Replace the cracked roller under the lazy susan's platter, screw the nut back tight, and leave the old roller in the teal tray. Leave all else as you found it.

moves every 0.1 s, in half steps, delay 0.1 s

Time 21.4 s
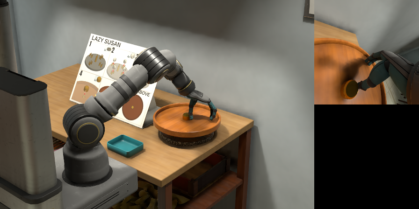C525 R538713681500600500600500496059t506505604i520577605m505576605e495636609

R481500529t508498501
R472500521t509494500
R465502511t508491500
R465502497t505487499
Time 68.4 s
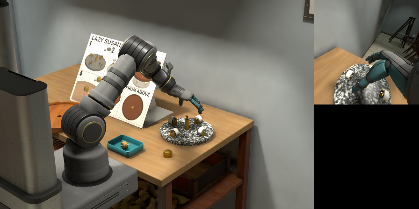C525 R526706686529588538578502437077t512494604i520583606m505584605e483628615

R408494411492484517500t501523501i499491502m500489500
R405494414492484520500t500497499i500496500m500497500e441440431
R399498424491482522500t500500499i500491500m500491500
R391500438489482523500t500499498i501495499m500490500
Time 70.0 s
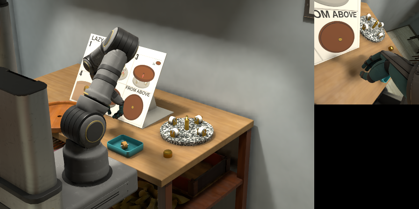C525 R453712688473594521589533469006t513532602i519550604m505551603e473625621

R411520583496486519500
R415520579496486516500
R428516564498488514500
R444512551498490511500
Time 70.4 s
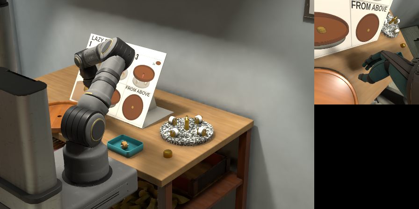C525 R437716702461591514588541475021t512522605i520556605m505556605e467638635

R467506532
R485500516
R497498506
hold
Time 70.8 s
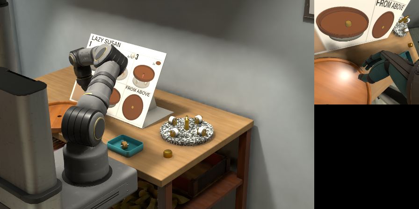C525 R429718709457589511587545478022t512522605i520556605m505556605e462645640

hold
hold
R500512500
R500526500t500501499i500499500m500499500
R500538500
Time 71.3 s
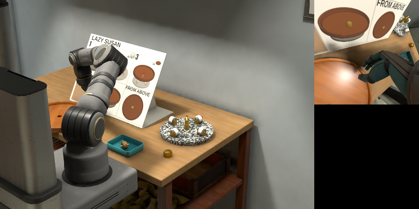C525 R429719710456589511587545478021t512522605i520556605m505556605e462646641

R501540499t500502500i500498500
R500536500t501508498i500497499m500498499
R500532500t500501500i500499500m500499500
R500520500t501510497i499495499m500495499
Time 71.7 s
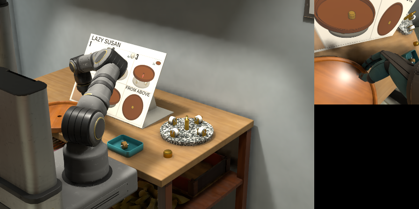C525 R429726710456589511587545478015t513526604i520554605m505555604e462648642

R501510499t500497501i500501501m500500501
hold
Rt500494502i501502501m500499501
Rm500496500
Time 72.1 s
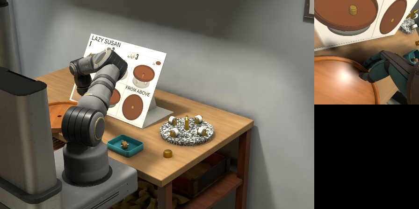C525 R429728710456589511587545478015t513526604i520553605m505554605e462649642

Rt500498500m500495500
Ri500501500m500497500
Rt500509498i499496499m500497498
hold
hold
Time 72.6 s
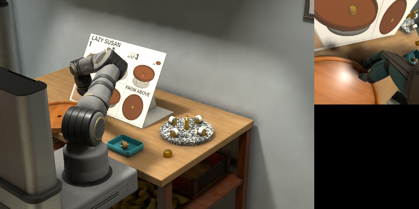C525 R429728710457589511587545478015t513525604i520553605m505551606e462649642

hold
Rt501504499i500498499m500497499
Rt501506498i500497499m500496499
Rt501507498i500496499m500495499
Rt501508498m500495498
Rt501509498i499495499m500494498
Rt501510496i499495498m499493497
Rt501512496i499494498m499492497
Rt501513495i499493498m499491496
Rt501514495
hold
Rt502516494i499492497m500490496
hold
Rt502518493i499491497m499489495
hold
Rt502520491m499488494
Rt502521491i498491496
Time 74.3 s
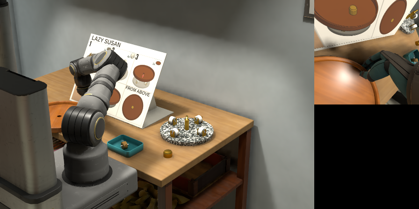C525 R429728710457589511587545478006t513530604i520548605m505549605e461649642

Rt502522490i498490496
Rt502523490m499487493
Rt502524489i497490496
hold
Rt503526487i497489495m497485492
hold
Rt504527486i499488495m499484491
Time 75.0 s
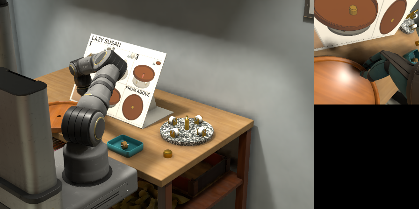C525 R429728710457590511587545478006t512531604i518548604m501549605e461649642

Rt505528485i499488495
R501498499500500503500t505529484m505483490
hold
Rt504531483i498487494m504482489
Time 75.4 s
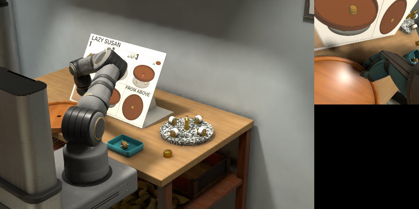C525 R429728710456589511587545479005t513531604i519548604m501549605e462649642

hold
R503498500t503532482i497485494
hold
Rt504533480i498484493m498481488
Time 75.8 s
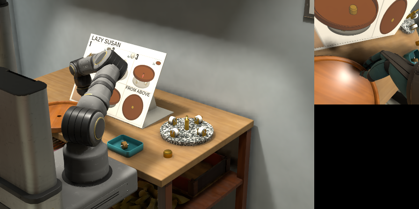C525 R429728710456589511587545478005t513531604i518548604m506549605e462649642

hold
Rt504535478i499484492m498480488
hold
Rt504537476i492483491m497480487
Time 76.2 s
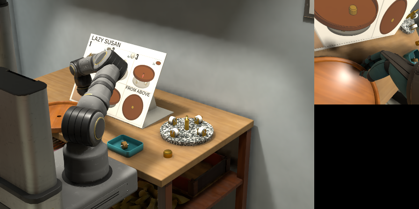C525 R429728710457589511587545478005t513531604i524547604m506549605e462649642

R501496499
R501486499t506538475i493483491m498479486
R501472499t506538474i493482491m498478486
R500458500t507539473i494481490m497477485
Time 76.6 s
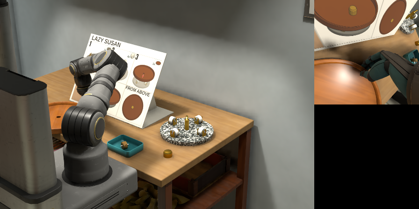C525 R429726710457590511587545478005t512531604i519547604m505550605e462649642

R500452500
R503446500t508540471m498477484
R501448499
R503448500t508541470m497476484
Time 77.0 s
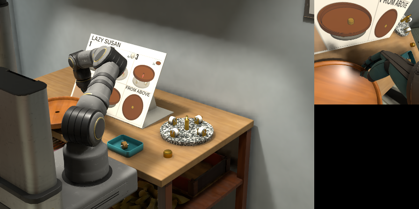C525 R429718710457590511587544478005t512531603i521547604m506550605e461645641

R501452499
R503454500
R501460499
R501472499
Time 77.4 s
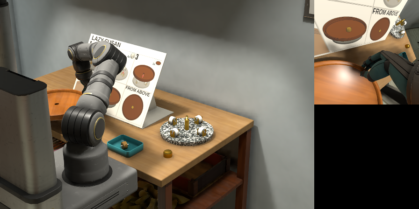C525 R429711710457590511587544478005t512531603i521547604m506550605e461643640

R501482499
hold
hold
hold
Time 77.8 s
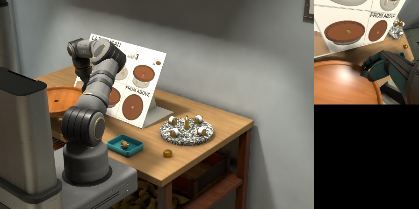C525 R429709710457590511587544478005t512531603i521547604m506550605e461642639

R518494487500502506500t509541470i495481490m497475483
R537490472500506506500
R561486453500510506500
R575484441502512504500
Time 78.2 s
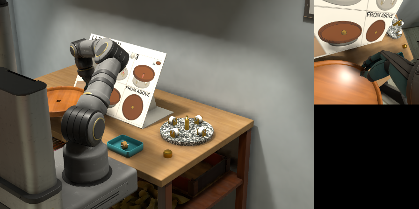C525 R432708707457589512586545476005t512531603i520547604m506550605e464640637

R583484432500514503500
R588484429500514503500
R590484428499516504500
R590486425499516504500
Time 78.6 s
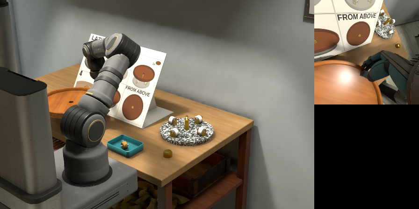C525 R446706696458589516584545470005t512531603i520547604m506550605e473631627

R588488424499516504500
R585490421499514504500t510541470
R584494420499514504500
R582496418500514503500
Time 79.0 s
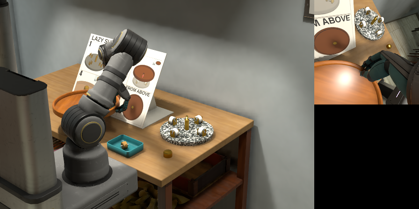C525 R463705681459589520580546461005t513531604i520547604m506550605e480622609

R581496417500514503500
R581496417500516503500
R580496418500516503500
R581498420500516503500
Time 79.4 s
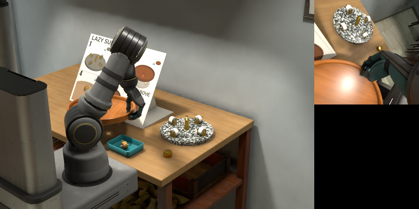C525 R475704669460589523576546455005t514531604i520547604m506550605e480617599

R583498421500514503500
R585498424500514503500
R588498427500514503500
R591498432500516503500
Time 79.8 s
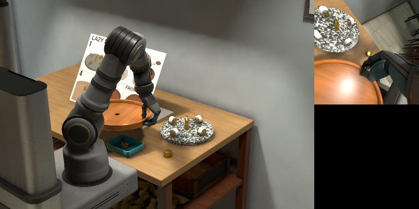C525 R490704655463589526572546448005t514531604i520547604m506549605e477614587

R597498443500516503500
R603498454500518503500
R608498470501518501500
R610498483501518501500
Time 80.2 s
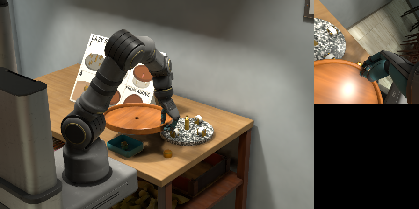C525 R507704645465589529566545441005t514531604i520547604m506549605e478614580

R609498504501518501500
R610498521501518501500
R605500541501518501500
R596502552501518501500
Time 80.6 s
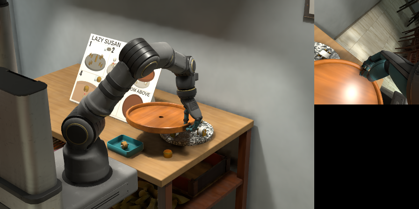C525 R526704646469589533560545434005t514531604i520547604m506549605e487620581

R582504561503518503500
R570504560503516503500
R554504554504512501500
R541502541503510500500
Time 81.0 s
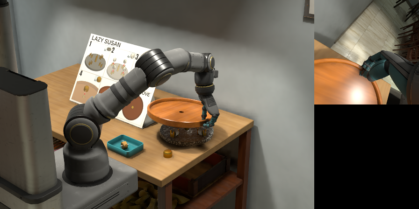C525 R540705656471589535552545428005t514531604i520547604m506549605e497631590

R523500528
R513498515
hold
hold
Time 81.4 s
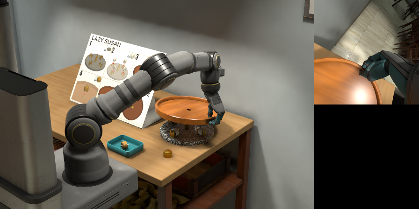C525 R545706660473589536550545426005t515531604i520547604m506549605e500636597

R499498501504500501500
hold
hold
R500496497504500501500
R498496496506500500500
